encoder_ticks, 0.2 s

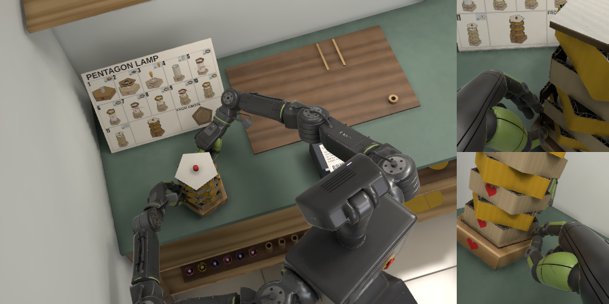R joints 68 9 -78 25 133 -73 -76, 573 -25 27, -25 35 -90, 21 93 31, 0, tips 33 79 94, 29 110 121, 5 40 64, -10 38 59, -22 38 55. L joints 71 47 -91 85 104 -29 16, 552 128 54, -18 -55 -82, -95 30 1, 17, tips 15 -31 124, 23 -63 125, 6 -63 125, -10 -40 66, -21 -39 59. Torso joints 386. Base. Camera -182 429 1740, 38 -27 -88, -71 -70 -9
2827,2153,1164,2331,3566,1222,1178,0,33,79,94,29,110,121,5,40,64,-10,38,59,-22,38,55,2859,2586,1014,3011,3235,1720,2229,17,15,-31,124,23,-63,125,6,-63,125,-10,-40,66,-21,-39,59,386,0,0,2048

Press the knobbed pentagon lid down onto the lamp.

2827,2153,1164,2331,3566,1222,1178,0,33,79,94,28,110,122,5,40,64,-10,37,59,-21,38,54,2861,2585,1010,3016,3228,1723,2239,17,15,-31,124,23,-63,125,6,-63,125,-10,-40,66,-21,-39,60,386,0,0,2048
